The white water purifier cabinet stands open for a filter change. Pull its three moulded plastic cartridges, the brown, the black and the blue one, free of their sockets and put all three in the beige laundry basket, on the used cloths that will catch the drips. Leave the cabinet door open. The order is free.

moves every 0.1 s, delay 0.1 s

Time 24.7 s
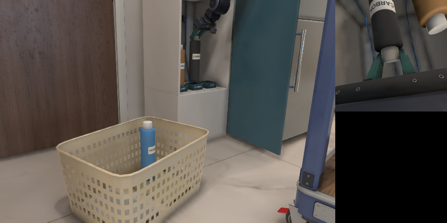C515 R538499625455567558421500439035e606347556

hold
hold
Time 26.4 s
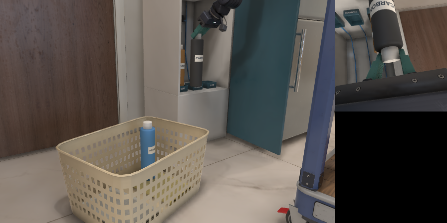C515 R532500563445567550433500426035e590338536

R474508438500490500500
R473508438500489500500
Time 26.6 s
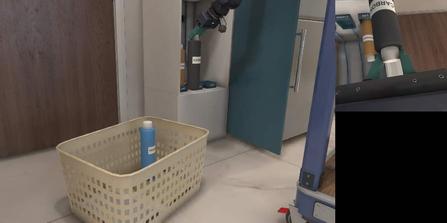C515 R527501552442567547437500422035e585339531

R473510438499489500500
R473511439499489500500
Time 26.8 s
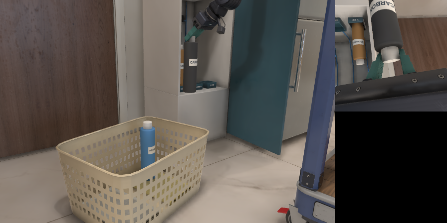C515 R522503540439567542443500418035e581341526

R473513440500490500500e479516475
R474516440500490500500
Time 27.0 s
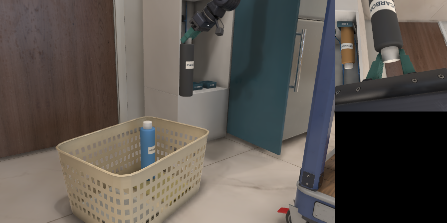C515 R517506529437567538449500414035e577344521

R475518440500490500500
R476523442500490500500
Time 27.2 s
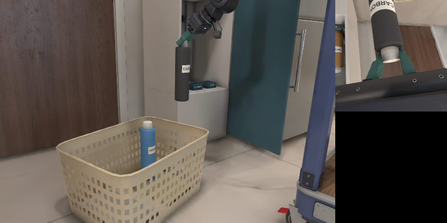C515 R513509518434567534454500411035e573347517

R477527443500490500500
R479534447500491500500
